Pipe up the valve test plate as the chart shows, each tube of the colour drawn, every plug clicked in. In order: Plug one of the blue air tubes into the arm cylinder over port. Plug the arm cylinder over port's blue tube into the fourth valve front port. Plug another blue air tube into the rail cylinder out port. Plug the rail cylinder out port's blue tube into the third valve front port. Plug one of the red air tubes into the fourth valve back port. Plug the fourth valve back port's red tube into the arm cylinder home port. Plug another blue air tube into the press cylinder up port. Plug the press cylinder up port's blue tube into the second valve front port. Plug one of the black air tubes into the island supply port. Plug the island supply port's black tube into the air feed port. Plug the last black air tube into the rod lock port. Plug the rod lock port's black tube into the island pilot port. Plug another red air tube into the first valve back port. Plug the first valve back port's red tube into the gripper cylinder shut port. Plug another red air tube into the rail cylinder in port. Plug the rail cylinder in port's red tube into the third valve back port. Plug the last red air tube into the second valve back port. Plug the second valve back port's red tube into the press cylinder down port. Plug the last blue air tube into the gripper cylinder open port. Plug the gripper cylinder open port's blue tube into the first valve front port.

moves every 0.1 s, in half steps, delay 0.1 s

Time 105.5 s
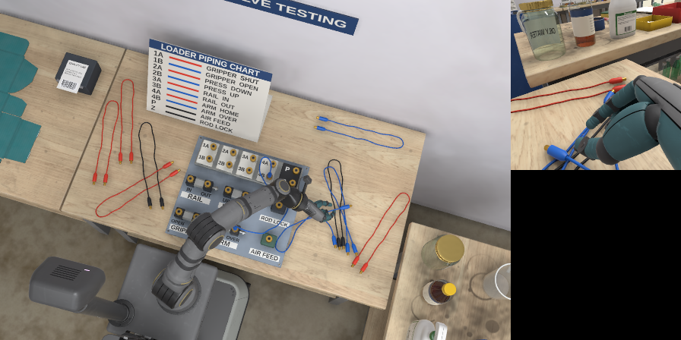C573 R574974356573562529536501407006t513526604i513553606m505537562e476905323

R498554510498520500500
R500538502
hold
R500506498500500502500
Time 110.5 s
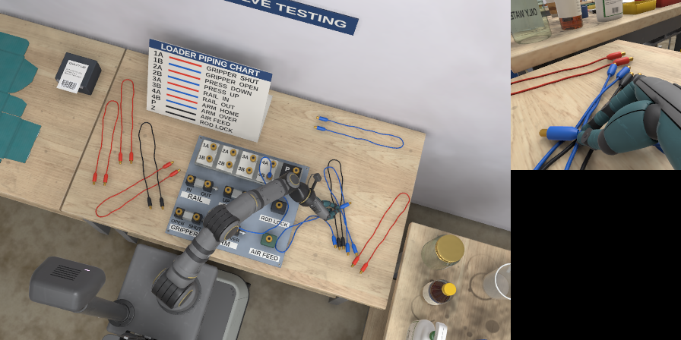C573 R582990359576562520525500403000t513533605i514543605m505537555e486922333

R498470500
R500444500m500501498
R500416500500500498500
R500394500501502496500
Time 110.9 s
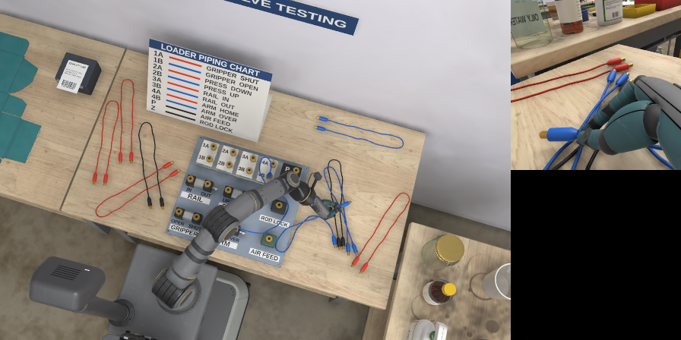C573 R582985359576562520526500403000t513533605i514543605m505537553e485920332

R498382500502502492500
R498392500503502488500
R498414500503502488500
R500442500
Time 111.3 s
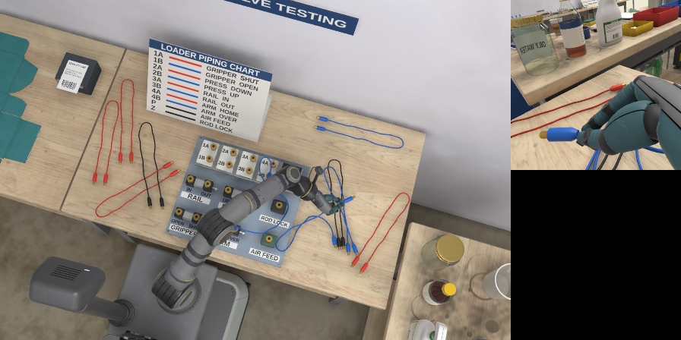C573 R582967359579558520525500403000t513533605i514543605m505538552e482913328

hold
hold
hold
hold
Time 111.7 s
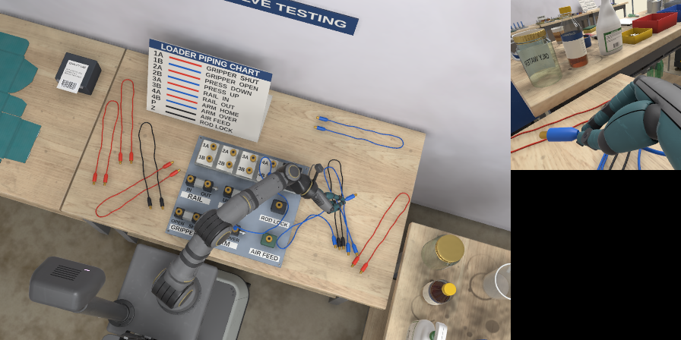C573 R582962359580556520524500403000t513533605i514543605m505538552e481911327

B499499500
B492495500
B479487500
R501498496 B466480500
B460476500
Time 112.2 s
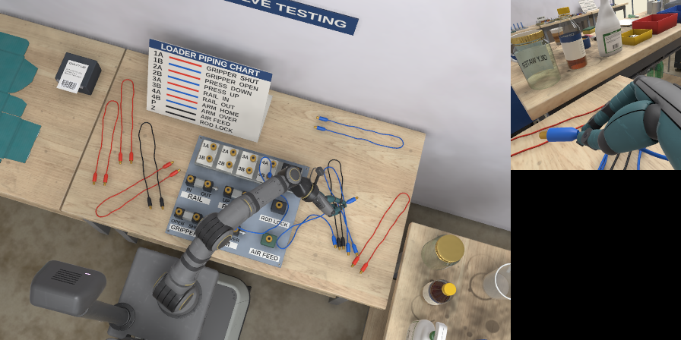C573 R583962354580556520524500403000t513533605i514543605m505538552e482911323

B464478500
B475485500
hold
hold
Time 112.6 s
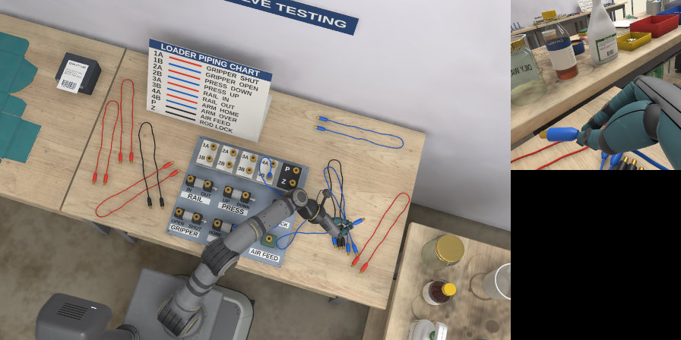C573 R587962338580556520524500403000t513533605i514543605m505538552e485911308

hold
hold
hold
hold
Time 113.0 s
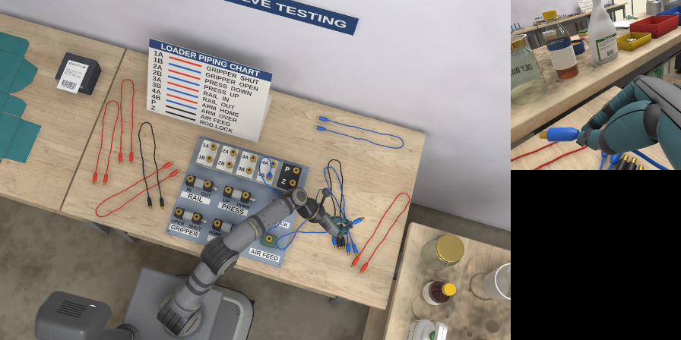C573 R587962339580556520524500403000t513533605i514543605m505538552e485911307

hold
R500476500
R500450500
R500414500500500498500
R500392500501500494500
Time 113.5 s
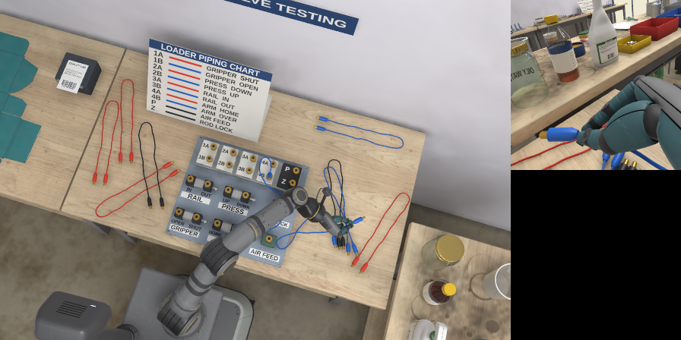C573 R587957339580556520524500403000t513533605i514543605m505538552e485910307

R500372500504500484500
R498360500507500473500
R498354500509500461500
R498352500511502453500
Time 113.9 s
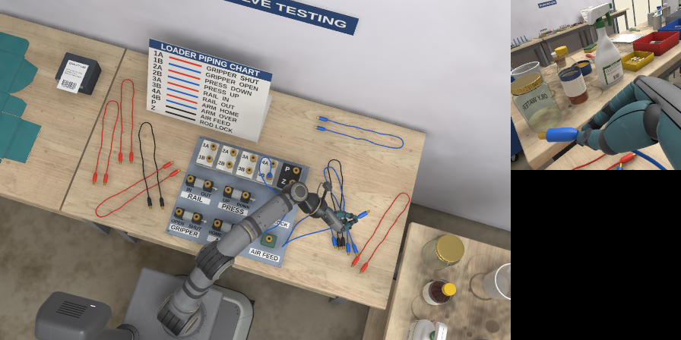C573 R587937339585548521524500403000t513533605i514543605m505538552e482906303

R498354500513502447500
R498356500513502444500
R496356501513500444500
R494356499514500442500
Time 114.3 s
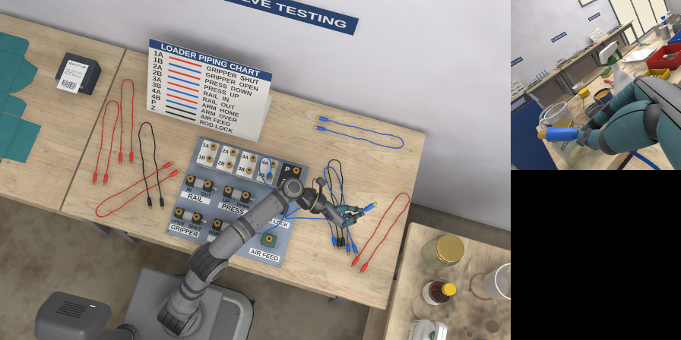C573 R587916339594525523523500403000t513533605i514543605m505538552e478902302

R485358494513500444500
R472362487513500446500
R453366481512500449500
R437374473512500451500
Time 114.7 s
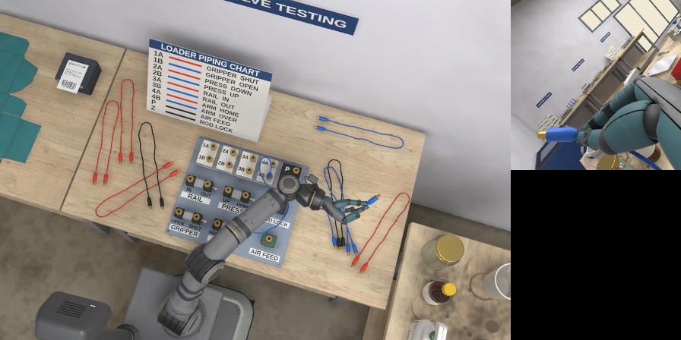C573 R585892338597493523523500403000t513533605i514543605m505538552e476901301

R424380465509502455500
R417386462508502457500
R413390459509502463500
R413392461508500467500
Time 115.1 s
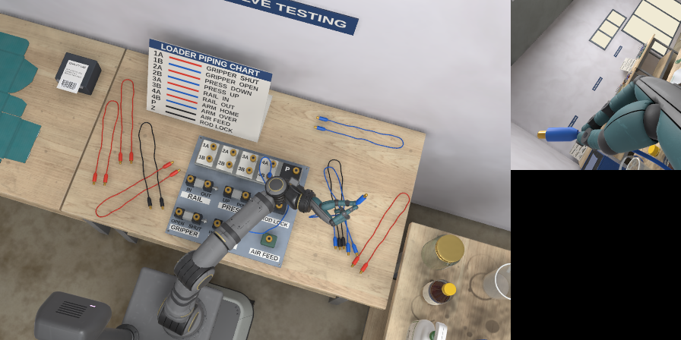C573 R572869333591465522523500403000t513533605i514543605m505538552e469896295

R425392468506500477500
R444394476504500484500
R468406486
R485424494
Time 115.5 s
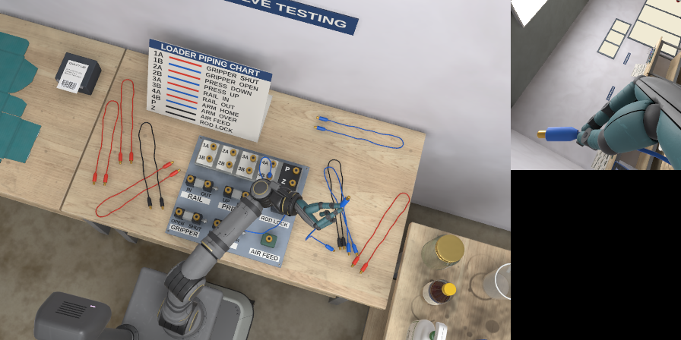C573 R560851327586453520523500403000t513533605i514543605m505538552e464892288

R494452499
R500476500
hold
R502498500
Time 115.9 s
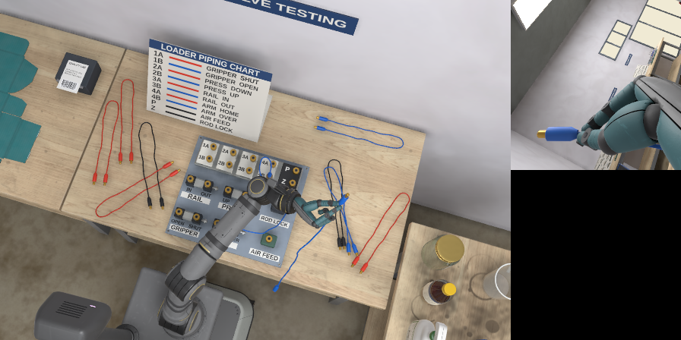C573 R559843327586452520523500403000t513533605i514543605m505538552e464892288

hold
hold
hold
hold
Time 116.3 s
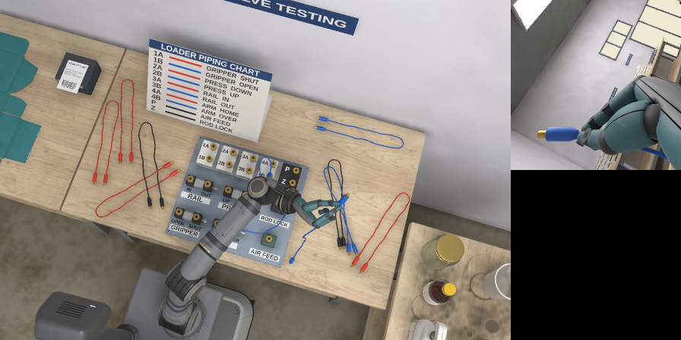C573 R559843327585452520523500403000t513533605i514543605m505538552e464892288

hold
hold
hold
hold
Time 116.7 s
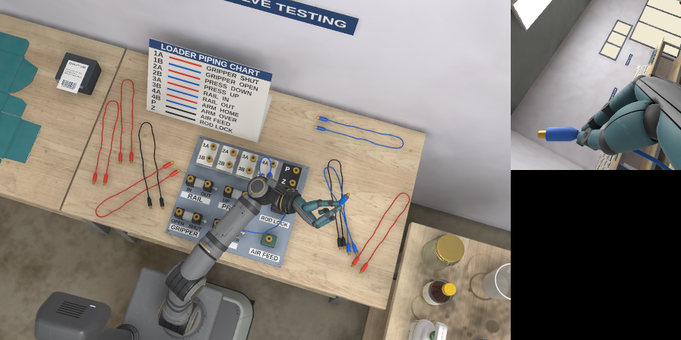C573 R559843327585452520523500403000t513533605i514543605m505538552e464892288

hold
hold
hold
hold
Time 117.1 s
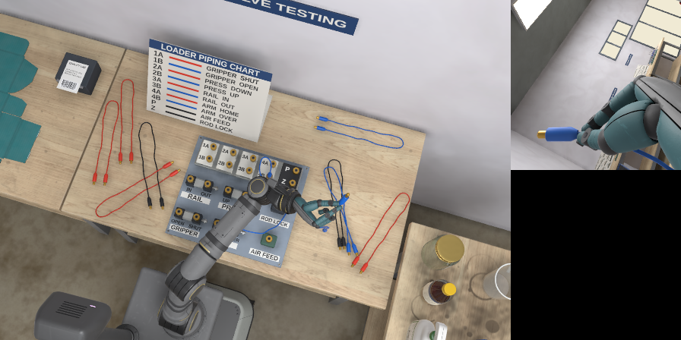C573 R559843327585452520523500403000t513533605i514543605m505538552e464892288

hold
hold
hold
hold
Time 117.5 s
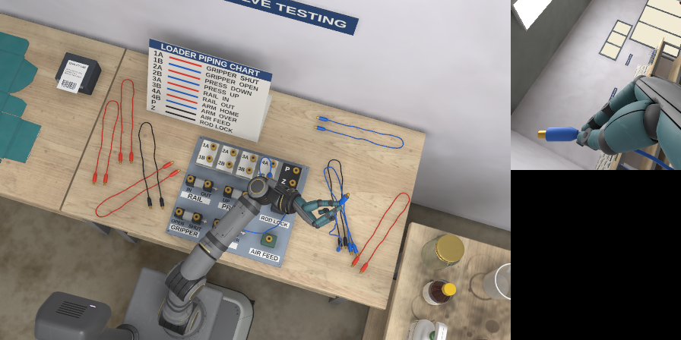C573 R559843327585452520523500403000t513533605i514543605m505538552e464892288

hold
hold
hold
hold
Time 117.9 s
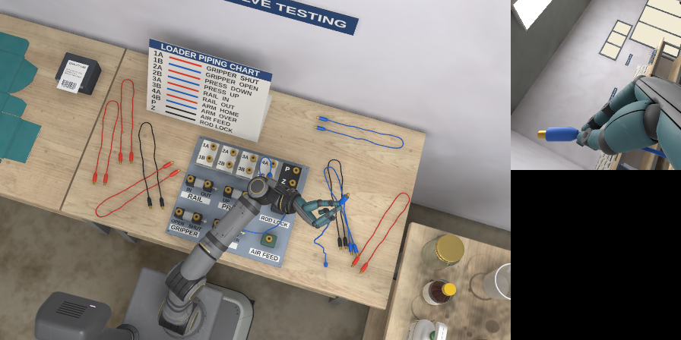C573 R559843327585452520523500403000t513533605i514543605m505538552e464892288

hold
hold
hold
hold
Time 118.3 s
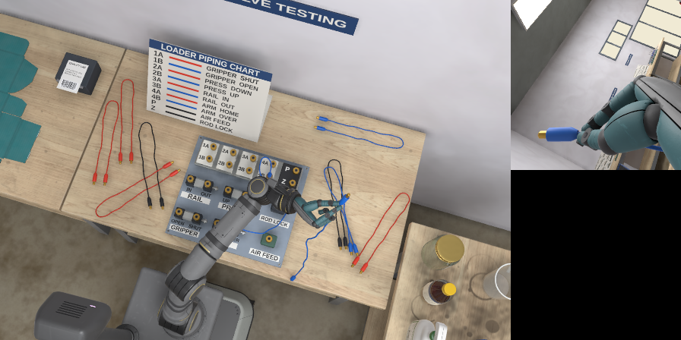C573 R559843327585452520523500403000t513533605i514543605m505538552e464892288

hold
hold
hold
hold
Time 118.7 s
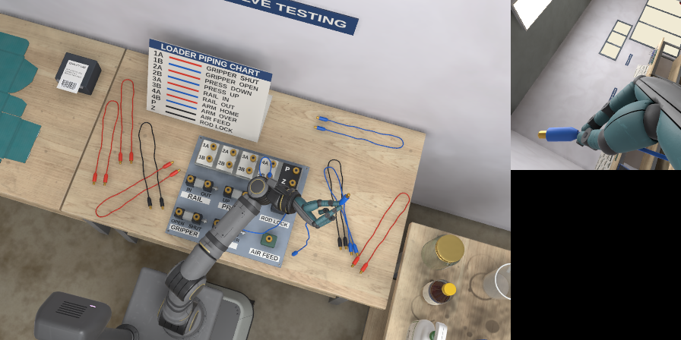C573 R559843327585452520523500403000t513533605i514543605m505538552e464892288

hold
hold
hold
hold
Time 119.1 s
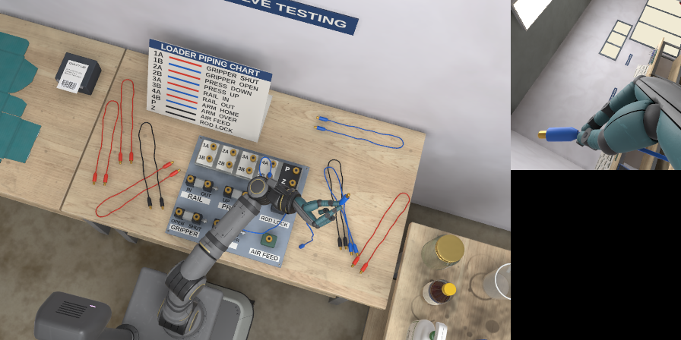C573 R559843327585452520523500403000t513533605i514543605m505538552e464892288

hold
hold
hold
hold
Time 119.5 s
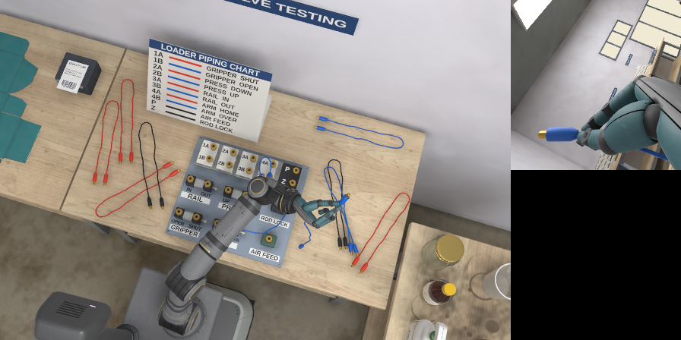C573 R559843327585452520523500403000t513533605i514543605m505538552e464892288

hold
hold
hold
hold
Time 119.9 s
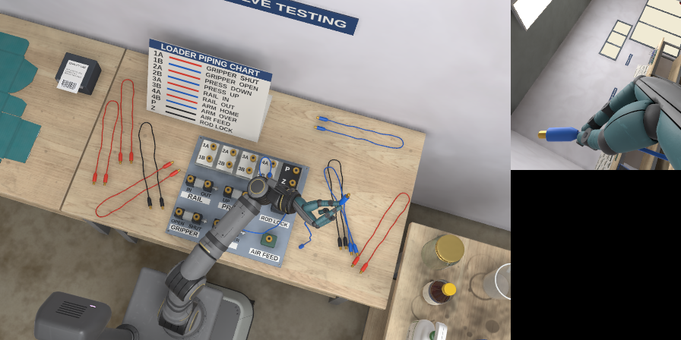C573 R559843327585452520523500403000t513533605i514543605m505538552e464892288

hold
hold
hold
hold
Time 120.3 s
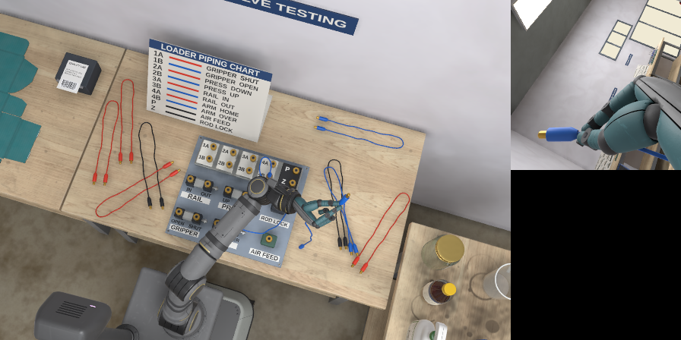C573 R559843327585452520523500403000t513533605i514543605m505538552e464892288

hold
hold
hold
hold
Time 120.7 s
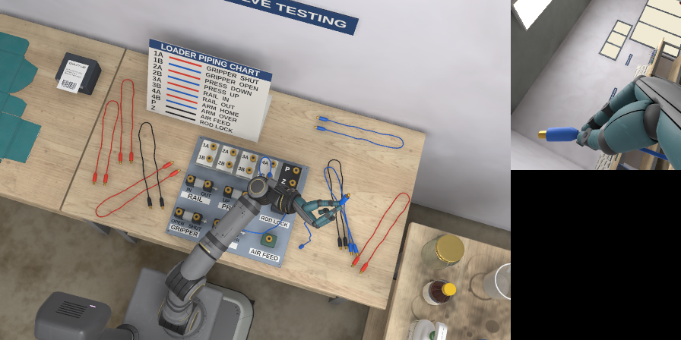C573 R559843327585452520523500403000t513533605i514543605m505538552e464892288

hold
hold
hold
hold
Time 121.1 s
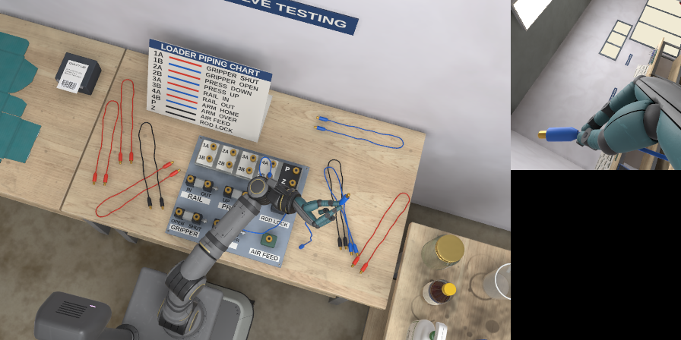C573 R559843327585452520523500403000t513533605i514543605m505538552e464892288

hold
hold
hold
hold
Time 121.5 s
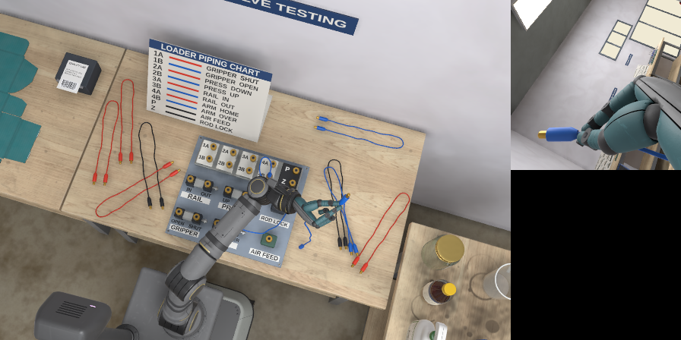C573 R559843327585452520523500403000t513533605i514543605m505538552e464892288

hold
hold
hold
R495498519498492510500
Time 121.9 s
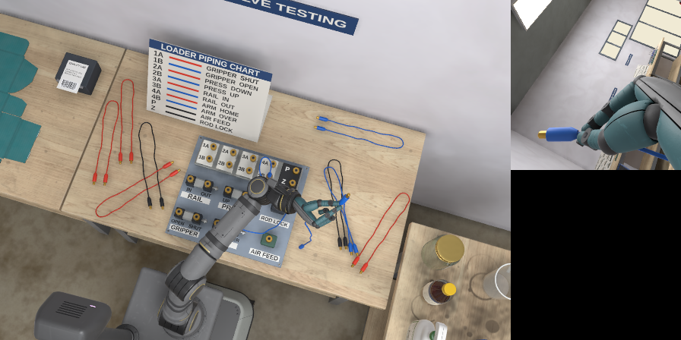C573 R559843327585452520523500403000t513533605i514543605m505538552e464892288

R492498541493482521500
R484498574488470534500
R481502598483462543500
R467508613478456550500
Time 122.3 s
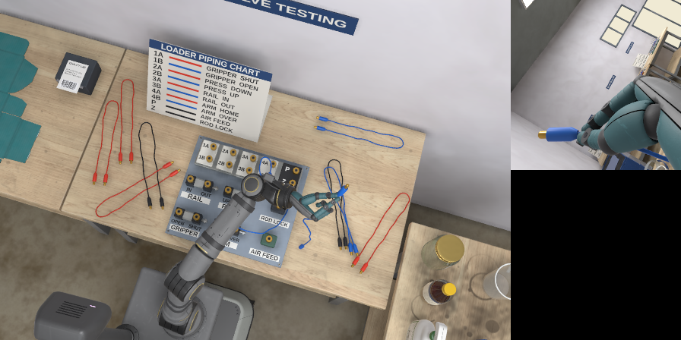C573 R557843334588463530532500405000t513533605i514543605m505538552e463892288

R451514618472452555500
R430524611466448556500
R414532603462446555500
R400542591459446552500
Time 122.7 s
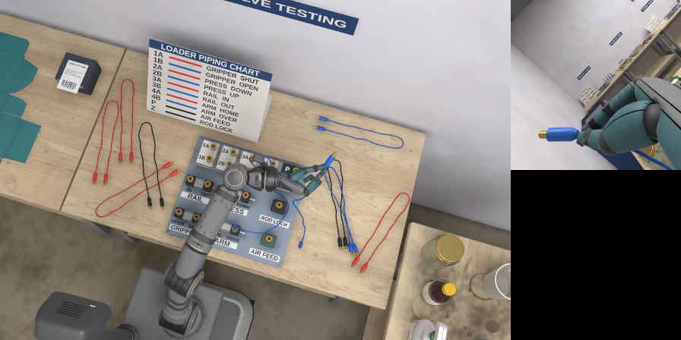C573 R549847353583496556556500417000t513533605i514543605m505538552e463893291

R390550581455446549500
R385558569450446544500
R381564558447446541500
R380568547444446536500
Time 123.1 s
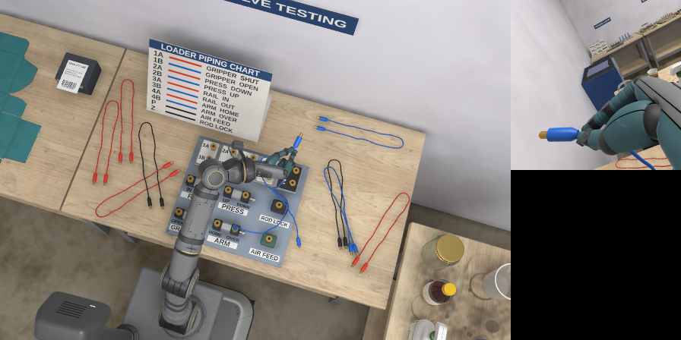C573 R531857366560532574578499437000t513533605i514543605m505538552e460892290

R378568539443446534500
R378570528440446529500
R377570522438446526500
R379568514435448522500
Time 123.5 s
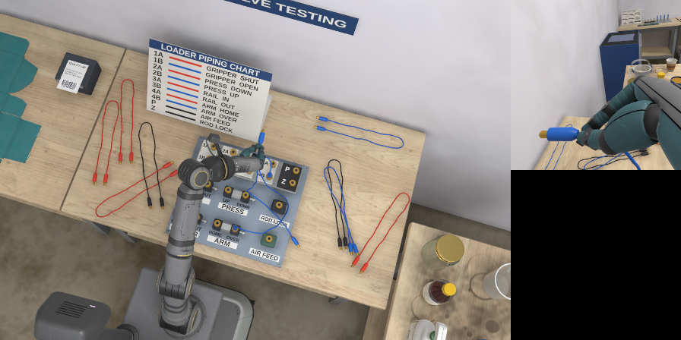C573 R510869373530563571593499463000t513533605i514543605m505538552e458891288

R383566507434448517500
R393566501434448511500
R404564498435446507500
R421562495434448501500
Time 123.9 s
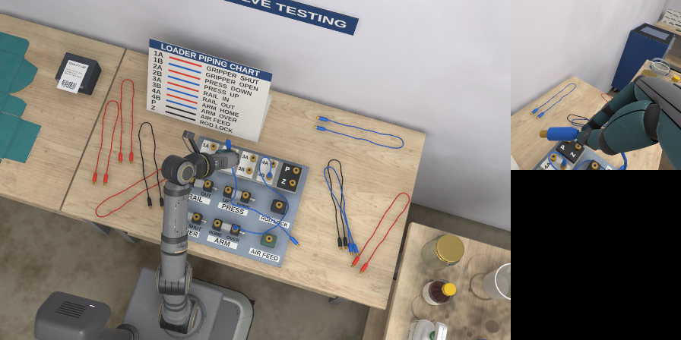C573 R493879373508585552599499488000t514533605i514543605m505538552e456892290

R435562497433448496500
R450566502434448492500
R461574509435448489500
R475596521440450486500
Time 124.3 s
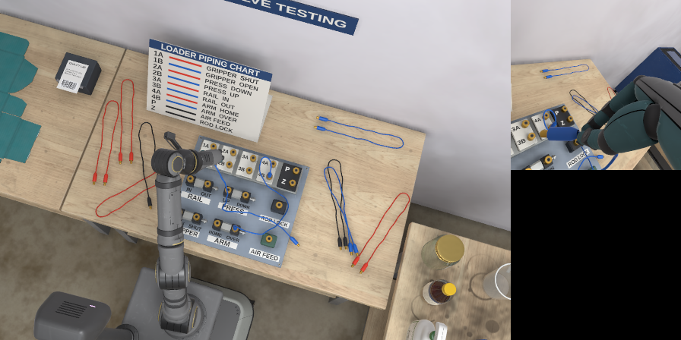C573 R479891372498599514598499521000t514533605i514543605m505538552e455893294

R485622527446456483500
R493644527461466484500t500513496
R497658522474478490500
R501664513487488495500
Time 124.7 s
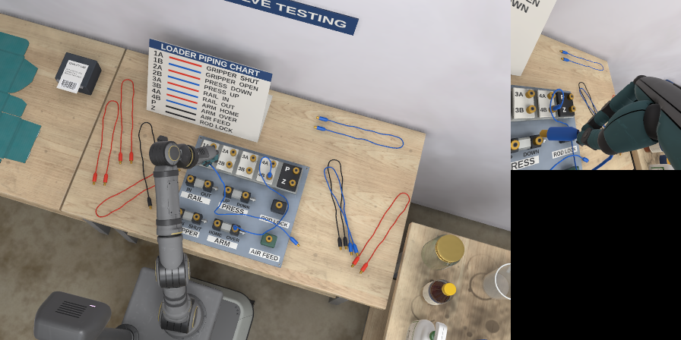C573 R477910375507599486590499544000t514533605i514543605m505538552e455894295

R502666507
R503668503
R502666500
R502658500
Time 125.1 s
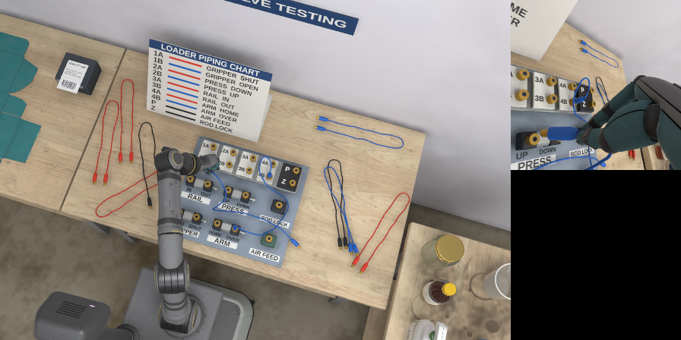C573 R477937376510598482588500547000t514534605i514543606m505538552e455892291

R502642499e496506516
R500616498
R500588498
R500554500
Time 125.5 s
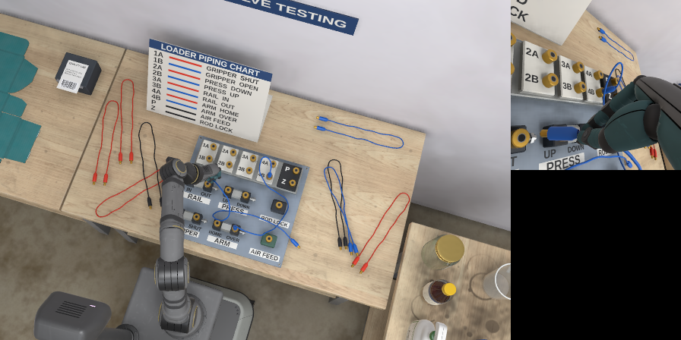C573 R477960376509598482588500547000t514534605i514543606m505538552e455893293

hold
hold
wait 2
R498502501
R496506501
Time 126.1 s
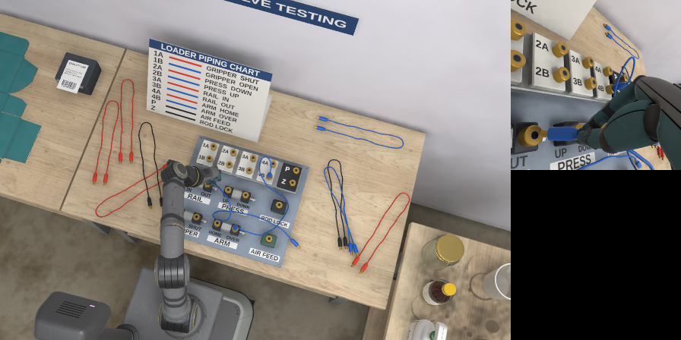C573 R477965376509598483588500547000t514534605i514543606m505538552e455893295

R496510501
R498510501
R500510500
R502508500
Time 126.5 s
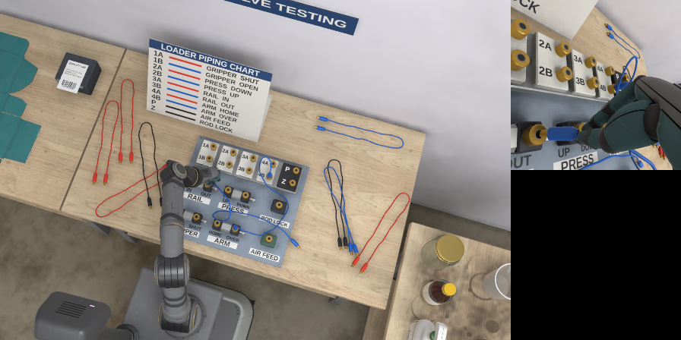C573 R476966376509598483588500547000t514534605i514543606m505538552e455894295

R500508500
R500508502
hold
hold
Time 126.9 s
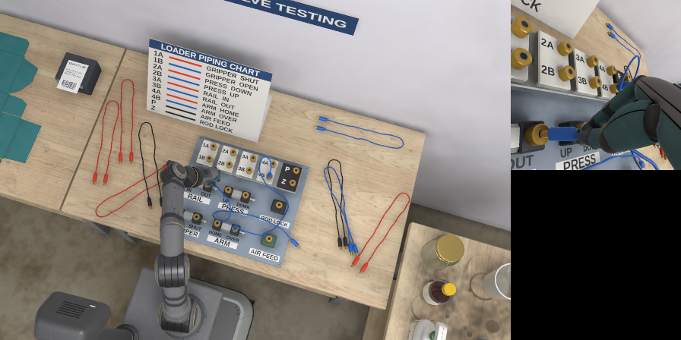C573 R476967376509598483588500547000t514534605i514543606m505538552e455894296

hold
hold
hold
hold
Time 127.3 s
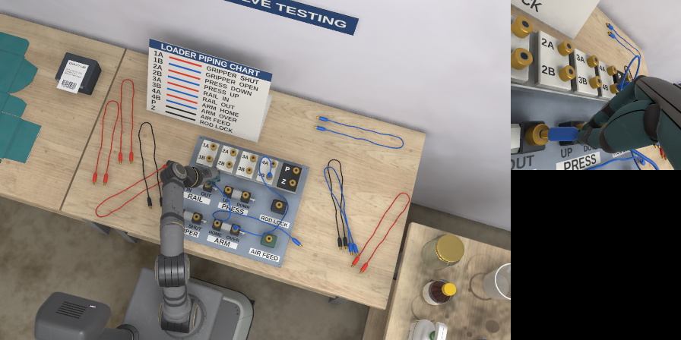C573 R476967376509598483588500547000t514534605i514543606m505538552e455894296

hold
hold
hold
hold
